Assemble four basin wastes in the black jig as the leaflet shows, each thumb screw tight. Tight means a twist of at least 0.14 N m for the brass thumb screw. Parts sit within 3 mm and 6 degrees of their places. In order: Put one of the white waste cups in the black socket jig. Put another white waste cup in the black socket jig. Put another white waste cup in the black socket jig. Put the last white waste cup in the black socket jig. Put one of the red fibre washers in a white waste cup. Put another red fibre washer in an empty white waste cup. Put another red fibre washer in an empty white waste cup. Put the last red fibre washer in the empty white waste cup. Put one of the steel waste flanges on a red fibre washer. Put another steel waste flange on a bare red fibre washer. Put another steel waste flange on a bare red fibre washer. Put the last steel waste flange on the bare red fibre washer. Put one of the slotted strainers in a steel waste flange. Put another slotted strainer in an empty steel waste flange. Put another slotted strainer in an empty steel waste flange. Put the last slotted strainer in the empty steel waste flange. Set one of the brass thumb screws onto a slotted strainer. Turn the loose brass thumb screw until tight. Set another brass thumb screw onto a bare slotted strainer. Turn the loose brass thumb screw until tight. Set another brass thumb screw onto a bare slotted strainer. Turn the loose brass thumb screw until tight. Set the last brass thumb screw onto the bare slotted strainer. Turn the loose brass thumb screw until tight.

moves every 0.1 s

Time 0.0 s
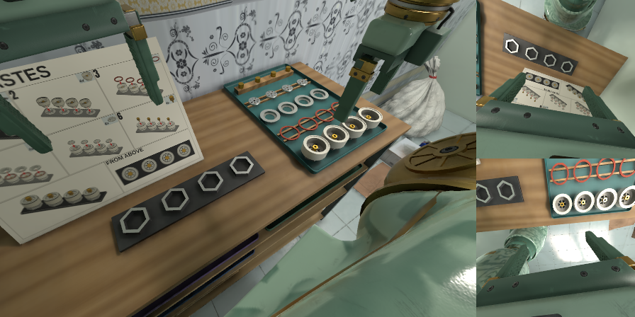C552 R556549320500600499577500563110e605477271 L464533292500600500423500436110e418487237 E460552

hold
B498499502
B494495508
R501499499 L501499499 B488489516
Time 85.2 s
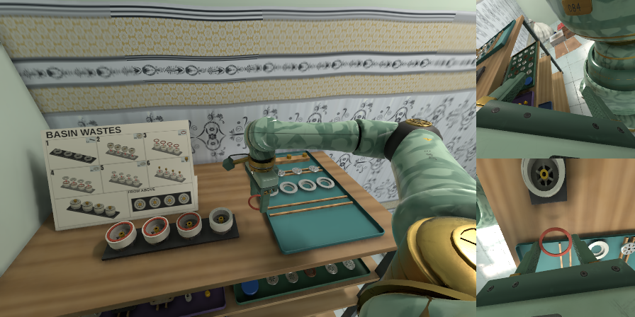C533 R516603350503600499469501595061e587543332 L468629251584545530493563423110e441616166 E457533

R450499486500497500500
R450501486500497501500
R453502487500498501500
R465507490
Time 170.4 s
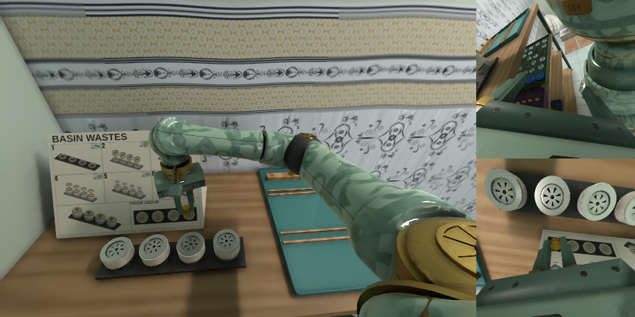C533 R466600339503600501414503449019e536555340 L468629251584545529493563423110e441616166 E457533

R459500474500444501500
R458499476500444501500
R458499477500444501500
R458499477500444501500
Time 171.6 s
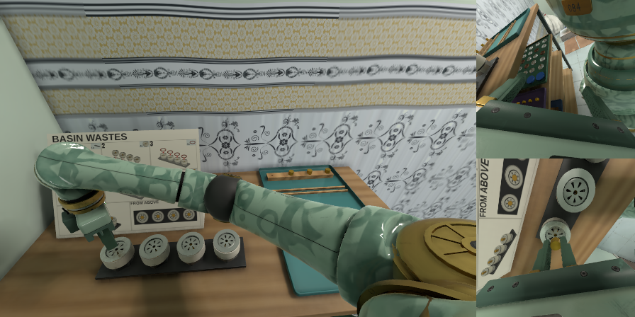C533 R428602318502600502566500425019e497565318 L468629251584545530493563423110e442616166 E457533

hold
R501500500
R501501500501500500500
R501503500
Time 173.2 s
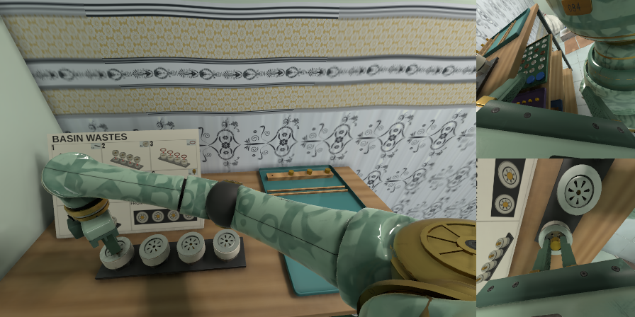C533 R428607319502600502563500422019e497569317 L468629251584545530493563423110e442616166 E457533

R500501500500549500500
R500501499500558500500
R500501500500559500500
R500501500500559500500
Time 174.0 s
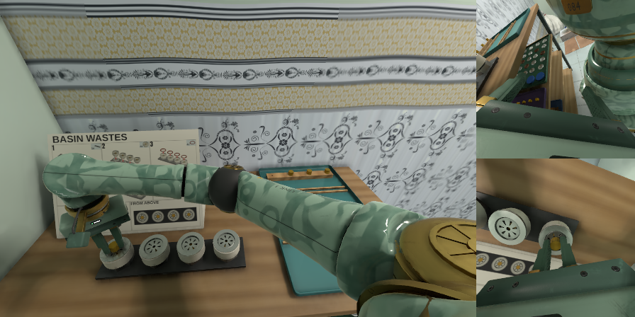C533 R428608319502600502411502454019e499562321 L468629251584545530493563423110e441616166 E457533

R500501500500559500500
R500501500499559500500
R501501500499559500500
R501501500500559500500
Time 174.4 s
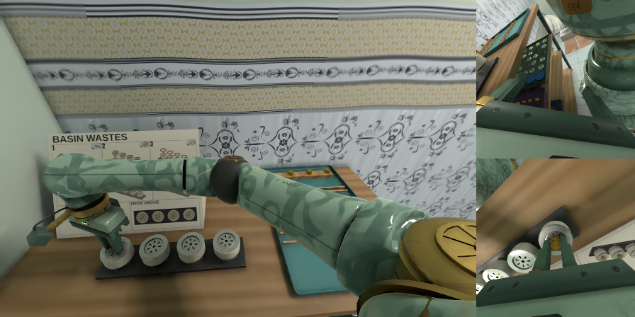C533 R428608319501600501405501530019e499558323 L468629251584545530493563423110e442616166 E457533

R501501500500559500500
R501501500500559500500
R500501499500559500500
R500501499499559500500
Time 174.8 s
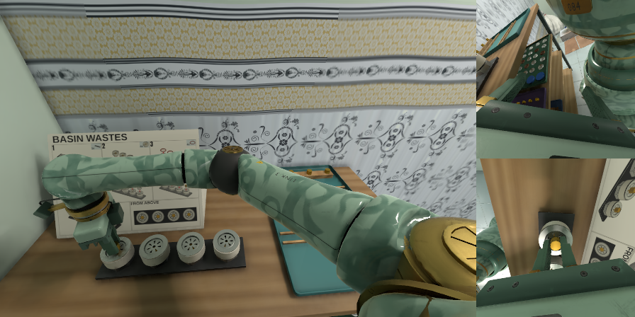C533 R428608319502600503475498597019e500553325 L468629251584545530493563423110e441616166 E457533

R500501499499559500500
R501501499500559500500
R501501499500558500500
R500501499499559500500
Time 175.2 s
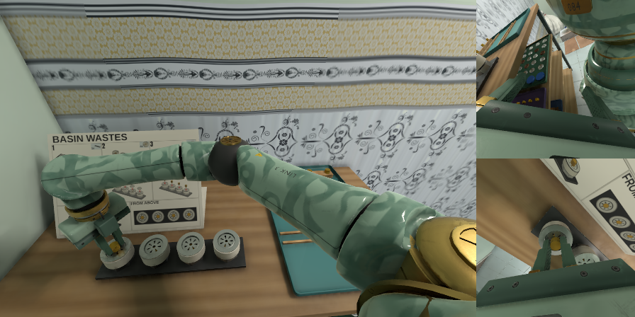C533 R428608320502600503559497580019e499549325 L468629251584545530493563423110e441616166 E457533

R500501499499559500500
R500501499500559500500
R500501499500558500500
R500501498500559500500
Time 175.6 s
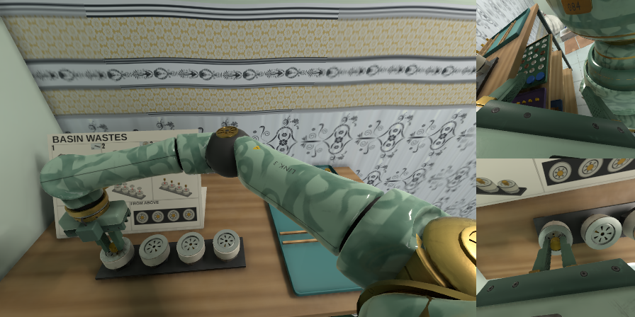C533 R428608320502600502600498504019e499544325 L468629251584545530493563423110e441616166 E457533

R500501498500555500500
R500501499500534501500
R500501499499512501500
hold
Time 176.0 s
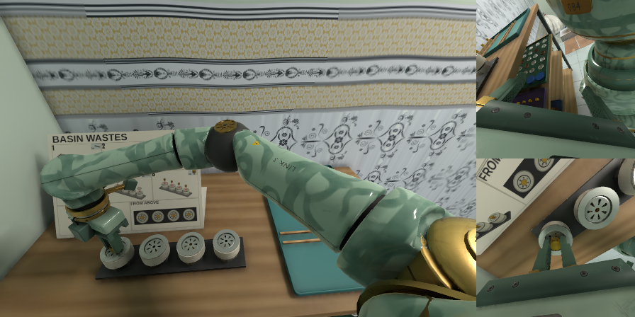C533 R428608320502600502593499462019e498540325 L468629251584545530493563423110e441616166 E457533

hold
R500499500500500500500
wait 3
R500500499500500500510
R500500499500500500507
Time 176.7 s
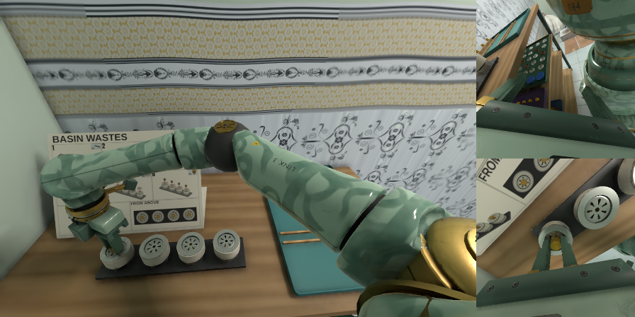C533 R428608320502600502592499462020e498540325 L468629251584545530493563423110e441616166 E457533

hold
hold
R501499500500498500500
R501500500500479500500
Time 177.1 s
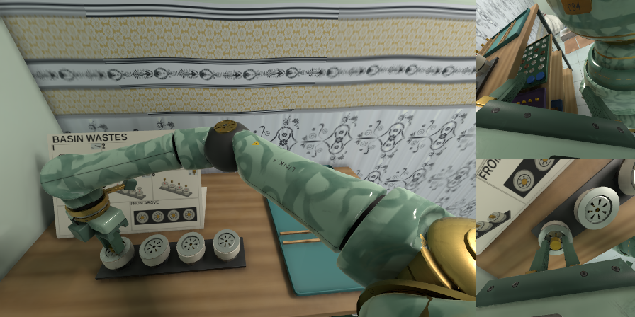C533 R428608320502600502594499467026e498540325 L468629251584545530493563423110e442616166 E457533

R500500500500456500500
R500500499500445500500
R500500499500443500500
R500500499500442500500
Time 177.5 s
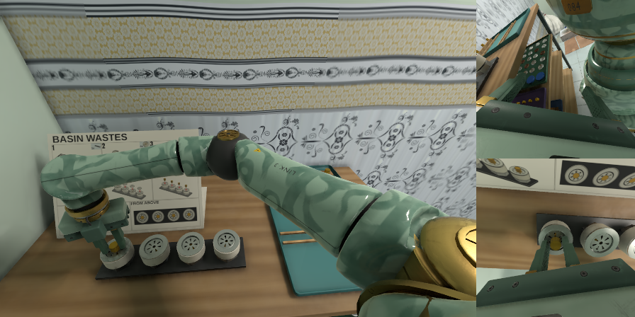C533 R428608320502600502588497547026e499545325 L468629251584545530493563423110e442616166 E457533

R500500500500442500500
R501500500500442500500
R501499500500442500500
R500500500500442500500
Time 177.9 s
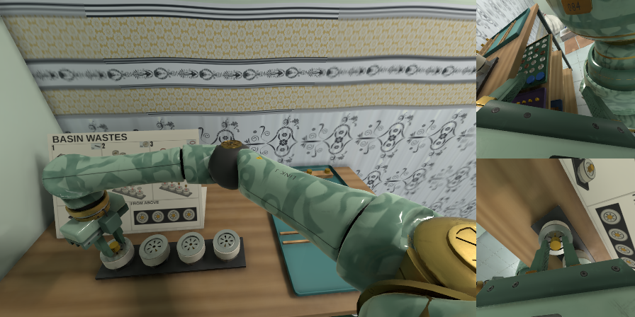C533 R428608320502600502520498598026e499551325 L468629251584545530493563423110e442616166 E457533

R500500500500442500500
R500500499500442500500
R500499499501442500500
R500499500501442500500
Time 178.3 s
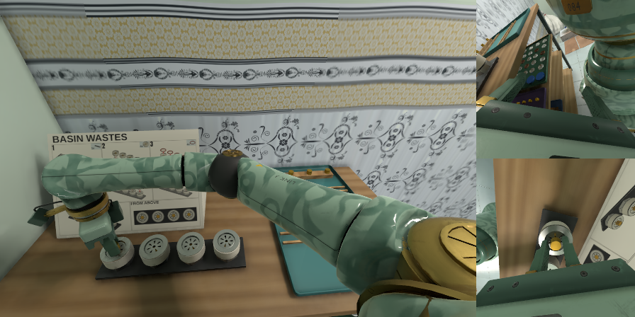C533 R428608319502600502446500584026e499555324 L468629251584545530493563423110e442616166 E457533

R501500500500442500500
R501500500500442500500
R500500500500442500500
R500500500500442500500
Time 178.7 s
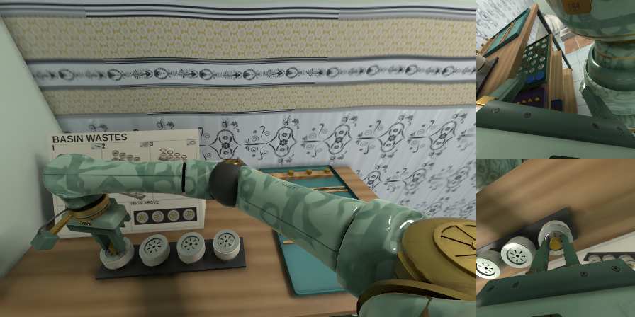C533 R428608319502600502400502500026e499559323 L468629251584545530493563423110e442616166 E457533

R501500499500442500500
R500499499500442500500
R500500500500442500500
R500500500500442501500
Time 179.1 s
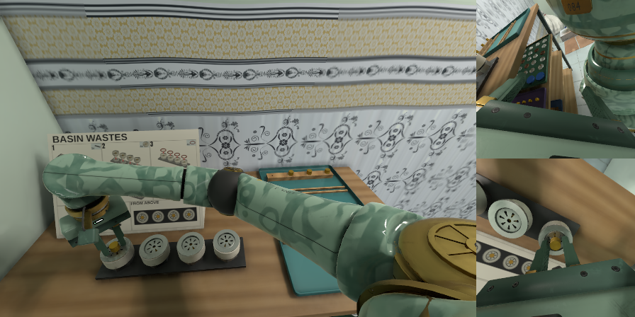C533 R428608319503600502436503423026e499563321 L468629251584545530493563423110e442616166 E457533

R501500500500442501500
R501499500501442500500
R500500499501443500486
R500499499500461500500
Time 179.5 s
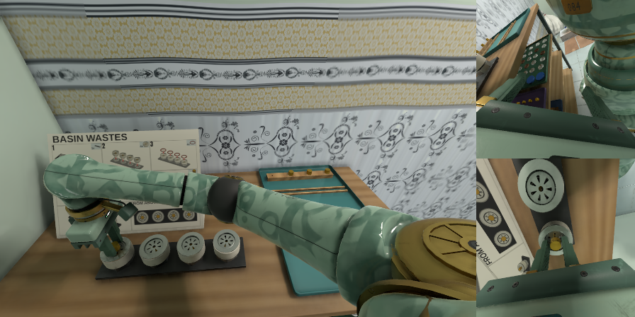C533 R428608319502600502515502401019e498567319 L468629251584545530493563423110e442616166 E457533

R500499500500485500500
hold
R500499500500502500500
R501499499500520500492
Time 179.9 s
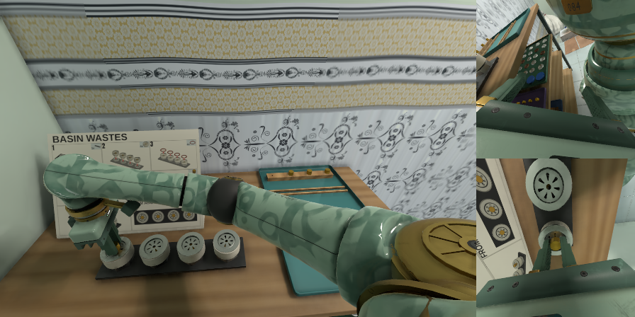C533 R428608319502600502520502402019e498567319 L468629251584545530493563423110e442616166 E457533

R501500499500543500500
R500500500500555500500
R500500500500558500500
R500500500500558500500
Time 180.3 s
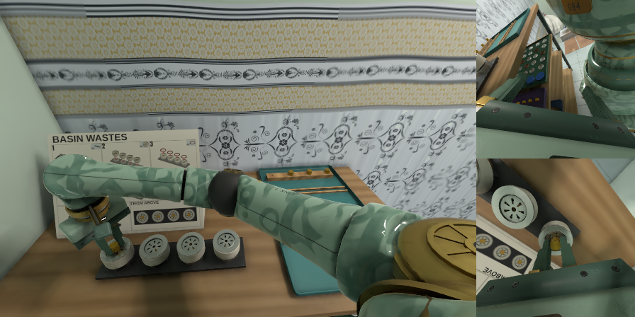C533 R428608319502600502439503421019e499564321 L468629251584545530493563423110e441616166 E457533

R500499500500558500500
R500500500500558500500
R500500500500558500500
R500500500500558500500
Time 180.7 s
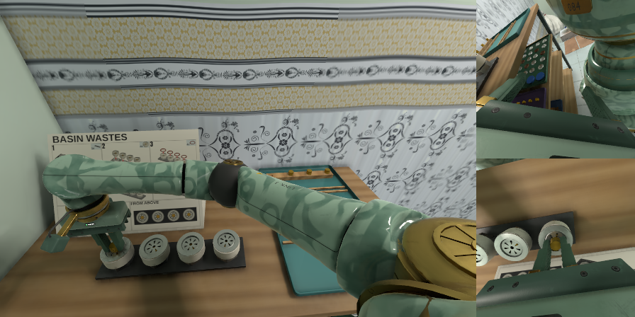C533 R428608319502600502400502497019e499560322 L468629251584545530493563423110e441616166 E457533

R500500500500558500500
R500500499500558500500
R500499499500559501500
R500499500500559500500
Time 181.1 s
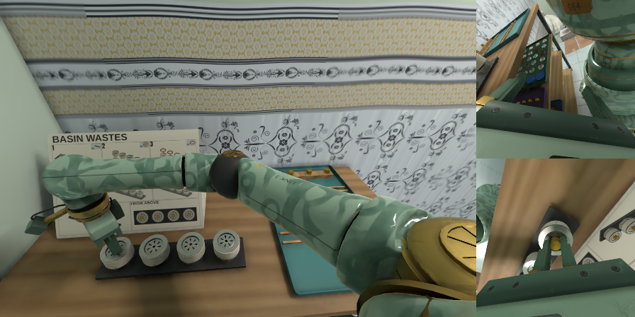C533 R428608319502600502427500568019e499555324 L468629251584545530493563423110e442616166 E457533

R500500500500558500500
R500500500500558500500
R500500500500558500500
R500500500500558500500
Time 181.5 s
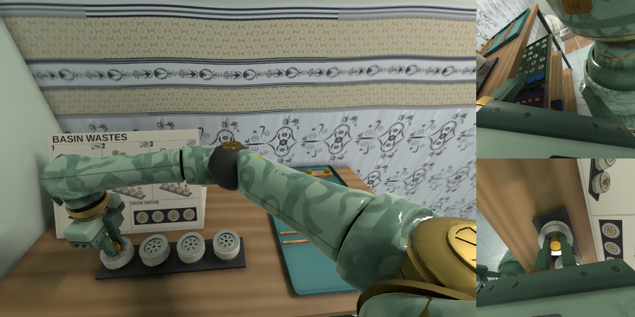C533 R428608320502600502517498599019e499551325 L468629251584545530493563423110e441616166 E457533

R500500499501558500500
R500500500501558500500
R500500500500558500500
R500500500500558500500
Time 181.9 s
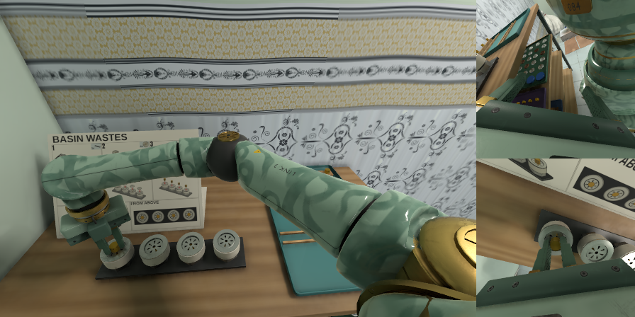C533 R428608320502600502587497549019e499546325 L468629251584545530493563423110e441616166 E457533

R500500500500558500500
R500500500500558500500
R500500499500556500500
R500500499501538500500
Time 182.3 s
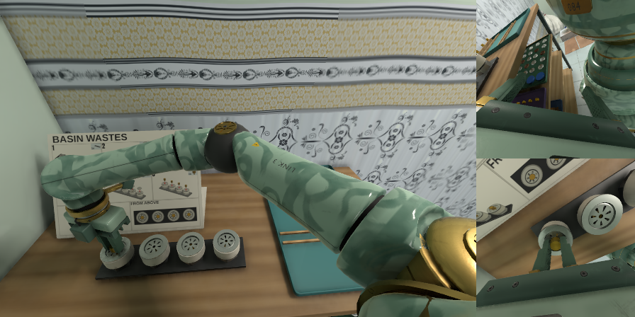C533 R428608320502600502595499469019e498541325 L468629251584545530493563423110e441616166 E457533

R500500500500515500500
R500500500500503500500
hold
hold
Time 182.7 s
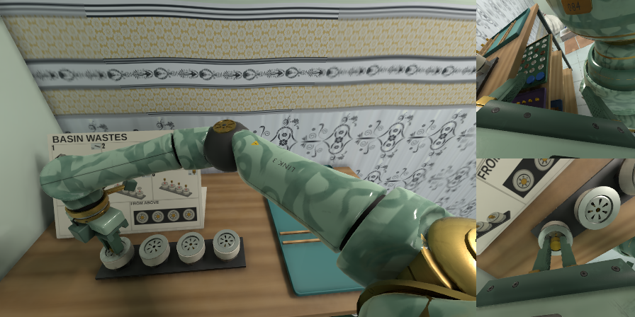C533 R428608320502600502593499463019e498540325 L468629251584545530493563423110e441616166 E457533

R500500500500500500510
R500500500500500500507
R501499500500498500500
R501499499500480500500
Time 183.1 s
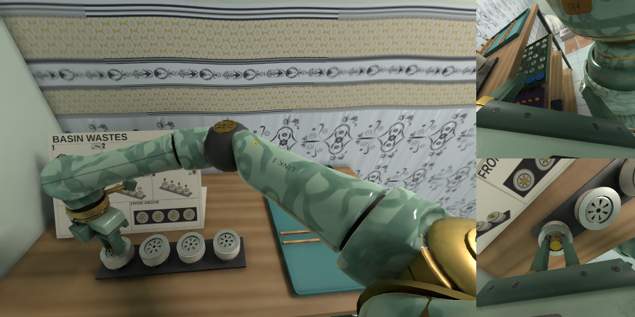C533 R428608320502600502595499468026e498540325 L468629251584545530493563423110e442616166 E457533

R500499500500457500500
R500500500500445500500
R500500500500442500500
R501500499500442500500
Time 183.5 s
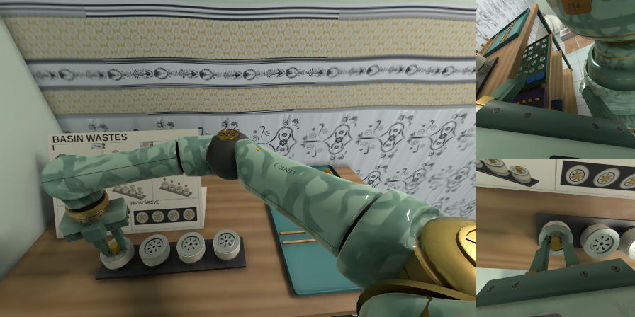C533 R428608320502600502588497547026e499545325 L468629251584545530493563423110e442616166 E457533

R501499500500442500500
R500499500500442500500
R500500500500442500500
R500500499500442500500
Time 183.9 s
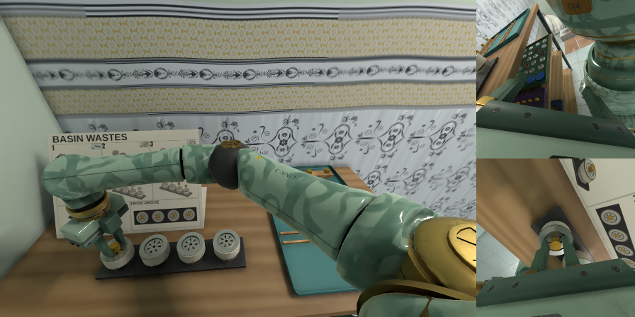C533 R428608320502600502519498598026e499550325 L468629251584545530493563423110e442616166 E457533

R500500499500442500500
R501500499500442500500
R501500500501442500500
R500500500501442500500
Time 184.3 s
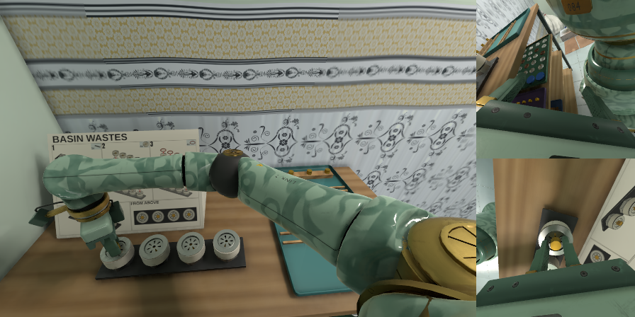C533 R428608319502600502437500577026e500555324 L468629251584545530493563423110e442616166 E457533

R500499500500442500500
R500499500500442500500
R500500500500442500500
R500500500500442500500
